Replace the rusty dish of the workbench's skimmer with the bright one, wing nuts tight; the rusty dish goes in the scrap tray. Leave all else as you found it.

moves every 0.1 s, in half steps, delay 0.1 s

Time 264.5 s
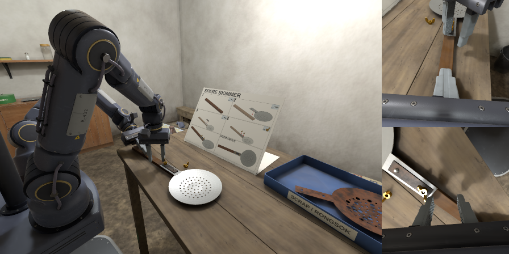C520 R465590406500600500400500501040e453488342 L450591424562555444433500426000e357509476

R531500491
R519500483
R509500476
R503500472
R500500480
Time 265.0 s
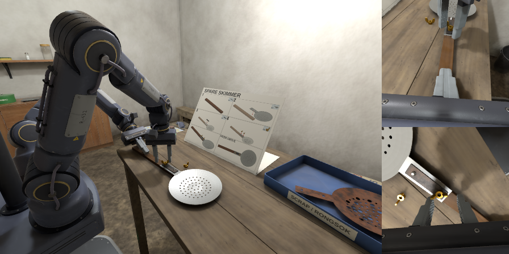C520 R471590403500600501400500501040e453488340 L450591424562555444433500426000e357509477

hold
hold
hold
R496500482
R494500466
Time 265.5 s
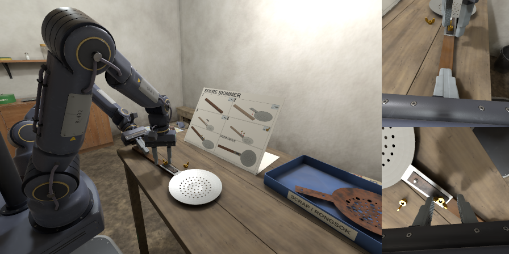C520 R471590401500600501400500501040e452488339 L450591424562555444432500426000e357509476

R488498468
R485498485
R473500494
R463500501
R468500507498500501500
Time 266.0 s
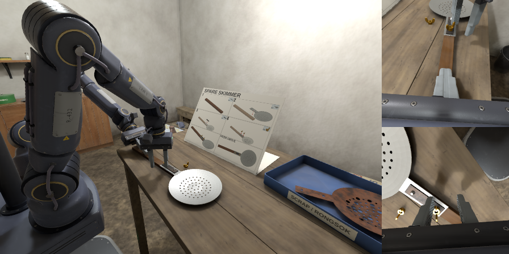C520 R468590395500600501400500501041e447486335 L450591424562555444432500426000e357509476

R479500516
R491500524
R498500529
R503500536
R504500540
